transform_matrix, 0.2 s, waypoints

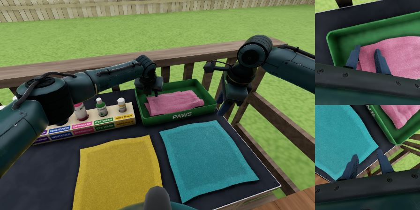R 497 -216 131, 15 6 -99, 97 -19 14, 44. L 680 26 46, 44 -8 -89, -18 -98 0, 34. Base. Head 0 42. Camera 113 0 483, 74 0 -67, 0 -100 0
right matrix: 0.181 0.971 0.154 0.497 0.979 -0.193 0.065 -0.216 0.093 0.139 -0.986 0.131; gripper: 0.044
left matrix: 0.880 -0.177 0.440 0.680 -0.159 -0.984 -0.077 0.026 0.447 -0.002 -0.894 0.046; gripper: 0.034
base: 0.000 0.000 0.000
head: -0.001 0.732

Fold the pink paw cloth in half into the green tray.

right matrix: 0.046 0.994 0.103 0.472 0.998 -0.051 0.048 -0.221 0.053 0.100 -0.994 0.125
left matrix: 0.880 -0.177 0.441 0.680 -0.160 -0.984 -0.077 0.026 0.447 -0.002 -0.894 0.046
head: -0.004 0.733
